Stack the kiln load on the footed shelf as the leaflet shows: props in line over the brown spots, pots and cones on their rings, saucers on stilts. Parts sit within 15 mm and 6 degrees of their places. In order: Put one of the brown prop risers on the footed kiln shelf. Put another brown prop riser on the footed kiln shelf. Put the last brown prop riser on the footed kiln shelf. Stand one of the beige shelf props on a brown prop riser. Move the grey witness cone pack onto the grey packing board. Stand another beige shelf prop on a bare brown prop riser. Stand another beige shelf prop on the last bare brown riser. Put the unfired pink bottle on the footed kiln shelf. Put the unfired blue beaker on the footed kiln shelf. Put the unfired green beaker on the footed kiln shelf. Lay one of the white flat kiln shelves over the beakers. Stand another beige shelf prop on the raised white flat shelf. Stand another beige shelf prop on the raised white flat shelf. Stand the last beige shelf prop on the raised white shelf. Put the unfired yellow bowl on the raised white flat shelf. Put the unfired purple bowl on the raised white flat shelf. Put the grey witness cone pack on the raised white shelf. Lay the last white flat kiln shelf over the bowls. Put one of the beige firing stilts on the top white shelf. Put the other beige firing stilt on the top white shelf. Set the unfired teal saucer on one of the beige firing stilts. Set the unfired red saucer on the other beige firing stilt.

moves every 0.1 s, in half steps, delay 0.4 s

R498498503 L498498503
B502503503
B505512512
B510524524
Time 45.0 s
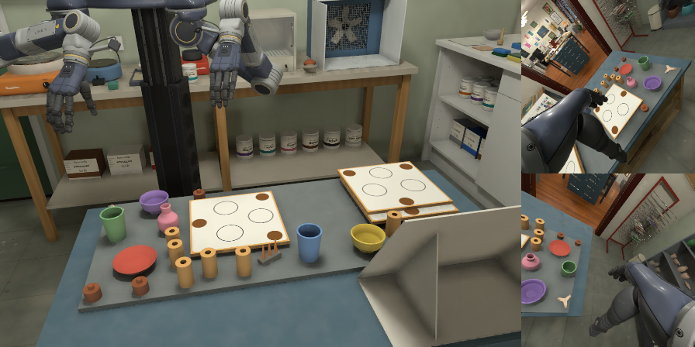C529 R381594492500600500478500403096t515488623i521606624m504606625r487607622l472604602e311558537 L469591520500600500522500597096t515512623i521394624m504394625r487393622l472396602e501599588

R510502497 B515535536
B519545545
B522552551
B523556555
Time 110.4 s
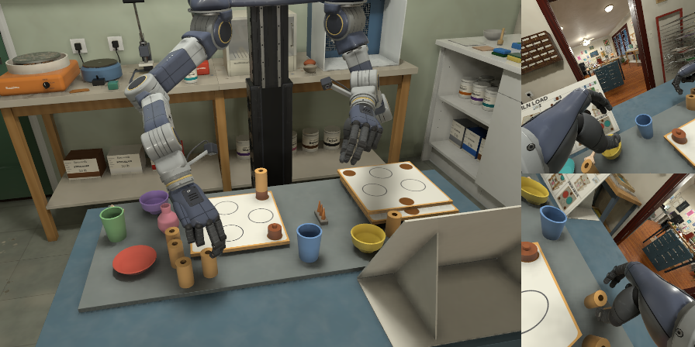C529 R465641422500600500564501423050t515514624i524579626m506579625r490540566l479539560e420586513 L547612459469585457493543590049t515485624i523421625m507421625r490460566l478461559e590622565

L526522499502498487500e527482498
L523518500503498490500e522484497
L519512502502498491500e518488496
L513508502e512492497
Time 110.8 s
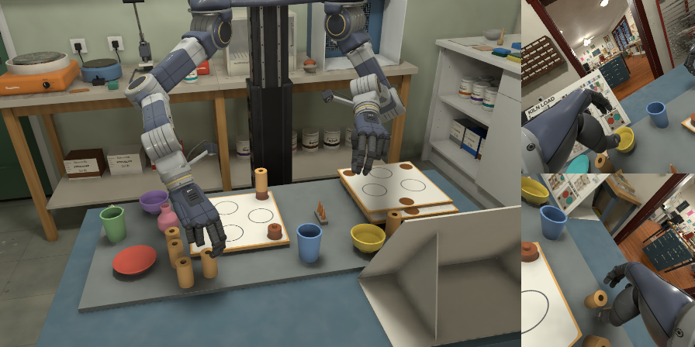C529 R465641422500600500564501423050t515514624i524579626m506579625r490540566l479539560e420586513 L553618457483588457496543590049t515485624i523421625m507421625r490460566l478461559e599617564

L508506503500500497500e507494498
L503502502
hold
hold
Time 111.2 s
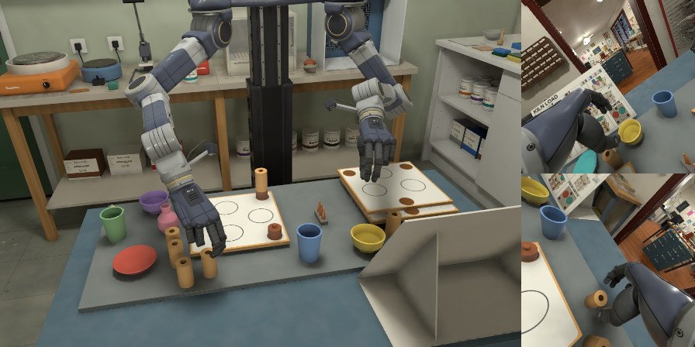C529 R465642422500600500564501423050t515514624i524579626m506579625r490540566l479539560e420586513 L558622457490590458498542591049t515485624i523421625m507421625r490460566l478461559e604614564

R500506503 L504502501504500498500
R500514503498500499500 L510508500508502499500
R500526503 L518516496511504498500
R498534503 L526526495516506495500
R500530503 L533534492525510494500
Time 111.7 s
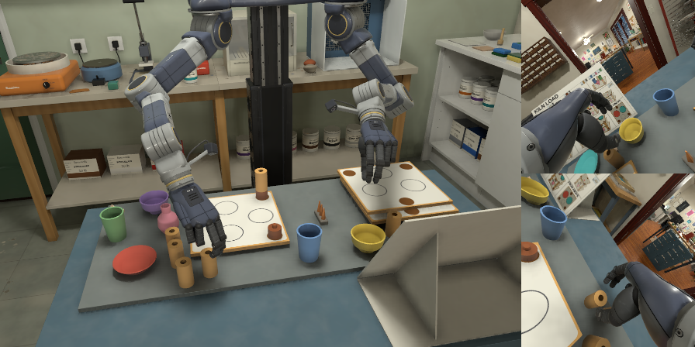C529 R465641422500600500564501423050t515514624i524579626m506579625r490540566l479539560e420586513 L559622457491590458499542591049t515485624i523421625m507421625r490460566l478461559e605614564

R500520503 L539540492528512493500
R502508504 L542542491529510492500
R502502504 L542542491530510490500
L534536491524510491500
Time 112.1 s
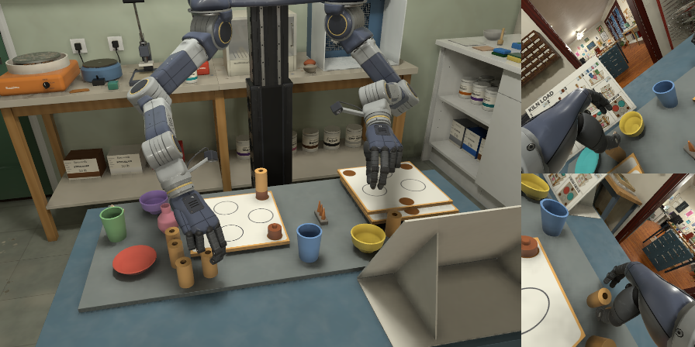C529 R465647422500600500564500423050t515514624i524579626m506579625r490540566l479539560e421589514 L563626456492594466502534594049t515485624i523421625m507421625r490460566l478461559e608610562

L528528493518510493500
L518518499514506495500
L513510500508504496500
L504504501504502498500
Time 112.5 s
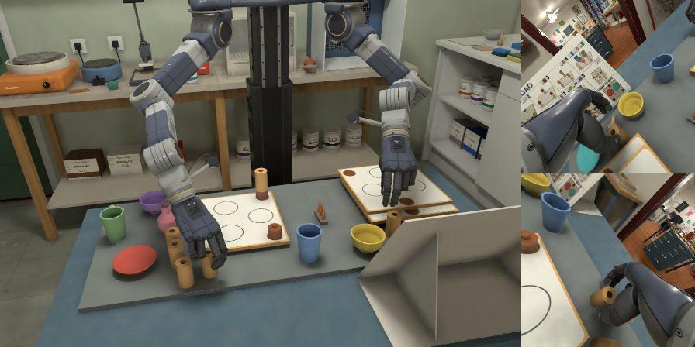C529 R465650422500600500564500423050t515514624i524579626m506579625r490540566l479539560e422590514 L572636454496599489512512599049t515485624i523421625m507421625r490460566l478461559e614601554

L502500501e502492494
hold
hold
L500506503
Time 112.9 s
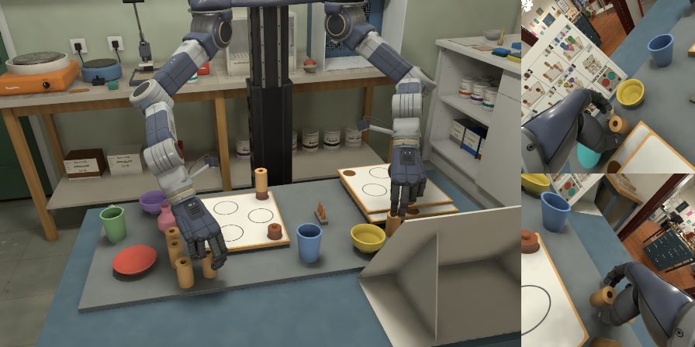C529 R465650422500600500564500423050t515514624i524579626m506579625r490540566l479539560e422590514 L576641453500600500517500599049t515485624i523421625m507421625r490460566l478461559e614597550

L499514502
L498528503
L498536503497500500500
L499530502
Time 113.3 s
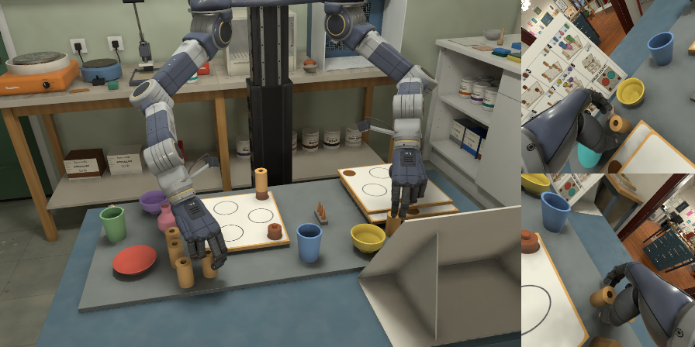C529 R465650422500600500564500423050t515514624i524579626m506579625r490540566l479539560e422590514 L576641453500600501517499599049t515485624i523421625m507421625r490460566l478461559e615596550

L502520501
L500510503
hold
hold
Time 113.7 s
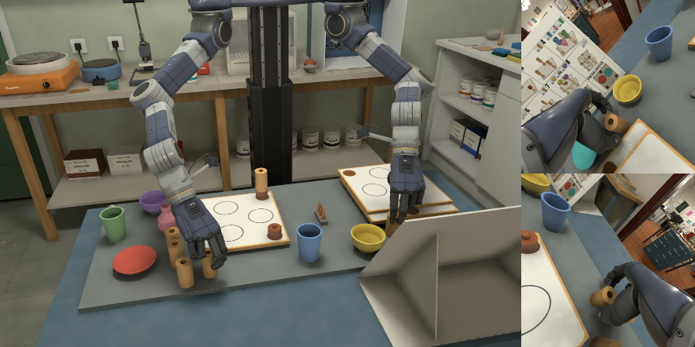C529 R465650422500600500564500423050t515514624i524579626m506579625r490540566l479539560e422590514 L576647453500600500517500599049t515485624i523421625m507421625r490460566l478461559e613599551

hold
hold
hold
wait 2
L499500502t500492500i500508500m500508500
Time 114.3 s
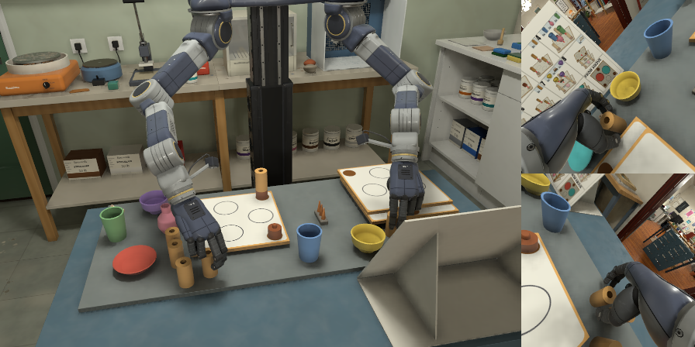C529 R465650422500600500564500423050t515514624i524579626m506579625r490540566l479539560e422590514 L576650453500600500517500599049t515485624i523421625m507421625r490460566l478461559e612600551

Lt500488500i500512500m500511500
Lt500489500i500512500m500511500
L502500501t500490500i500511500m500511500
Lt500502500i500501500m499500500
L500500503t500497499i500502499m499500499r500500499l501500499
Lt501491497i499503498m499502498r500500497l501500497
Lt501487497i499506498m500505498
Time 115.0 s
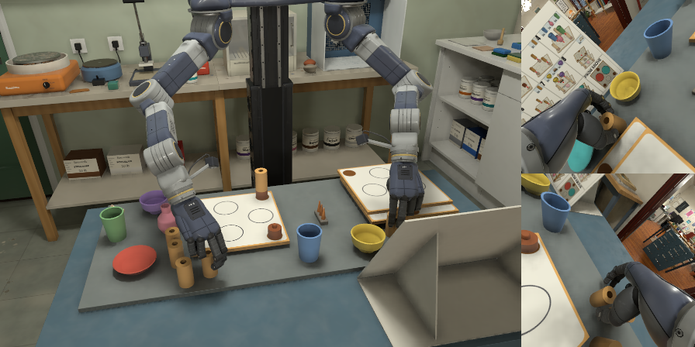C529 R465650422500600500564500423050t515514624i524579626m506579625r490540566l479539560e422590514 L576650453500600499517501599028t515475624i524432626m507431625r490460566l478461559e612600551

L500492503t501489498r500500497l501500497
L500484503t501489498i499507499m500505499r500500497l500500498
L496472502r500500497l500500498
L489464502r500500497l500500498e505482486
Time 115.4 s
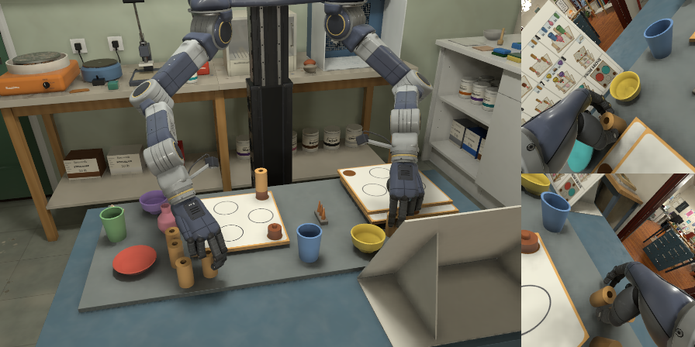C529 R465650422500600500564500423050t515514624i524579626m506579625r490540566l479539560e422590514 L576650453500600500517500599027t515474624i524433625m506432625r490460564l479461558e612600551

L473454500r500500497l500499498e504476478
L457448500
L436452499i499507498r500499498l500499498
L418460499
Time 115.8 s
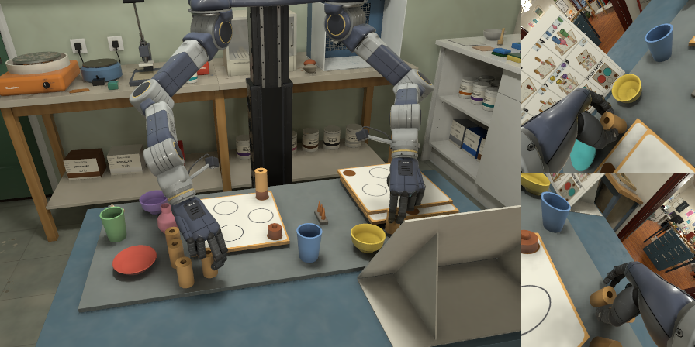C529 R465650422500600500564500423050t515514624i524579626m506579625r490540566l479539560e422590514 L576646453500600499517501599026t515474624i524433626m506432625r490460561l479461555e613600551

L404472498
L397482498r499499499l500499499e455484446
L391490499e448484446
L391496499502502501500e439490447
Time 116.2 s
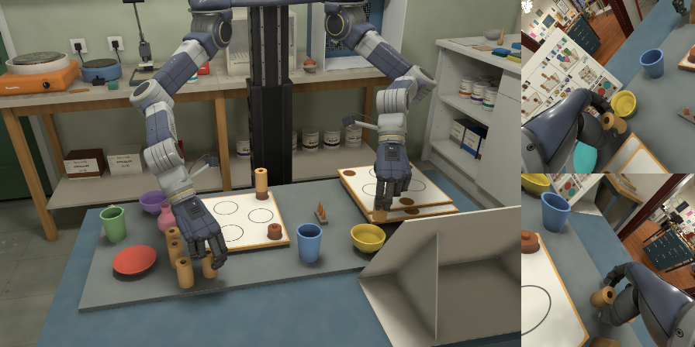C529 R465650422500600500564500423050t515514624i524579626m506579625r490540566l479539560e422590514 L564636452500600499517501599026t515474624i523433626m506433625r491459558l479459552e612595546

L390500497r500499499e433490450
L390500497e428488453
L394500498e424486458
L400500500e424486465
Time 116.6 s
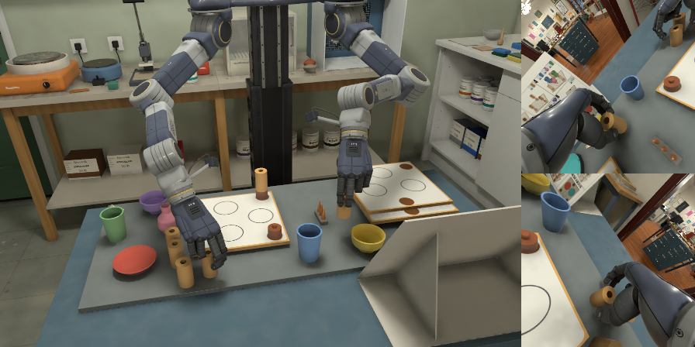C529 R465650422500600500564500423050t515514624i524579626m506579625r490540566l479539560e422590514 L541633451500600500517500598026t515474624i523433626m506433625r490458557l478458551e603593535

L416500499e432488474
L433500500e442490481
L454500501e460492487
L473500502
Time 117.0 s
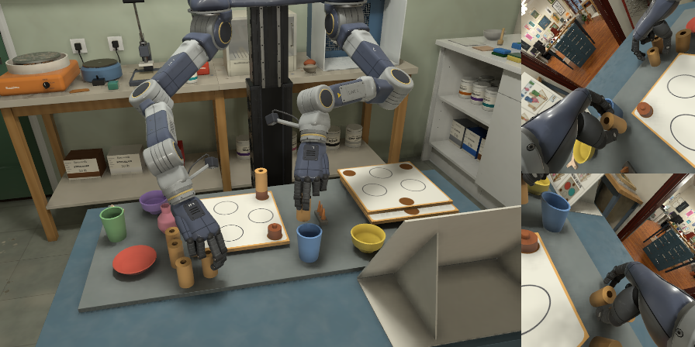C529 R465650422500600500564500423050t515514624i524579626m506579625r490540566l479539560e422590514 L517634450500600501518499598026t515474624i523433626m506433625r490458556l478458551e587590524

L490500503
L498498503
hold
hold
